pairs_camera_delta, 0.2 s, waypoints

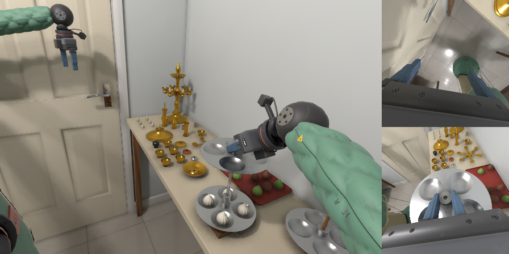R 124 57 569, -40 29 87, 88 -14 46, 26. L -566 -287 964, -6 91 40, 73 32 -60, 110. Base. Camera 521, 6 -91 -40

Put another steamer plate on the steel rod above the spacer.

R: position x=-1 y=+16 z=+7 rotation rx=+0.2 ry=-0.6 rz=-0.1 grip=-26 | L: position x=+0 y=+0 z=+0 rotation rx=+0.1 ry=+0.0 rz=+0.0 | base forward=+0 left=+0 turn_left=+0.0
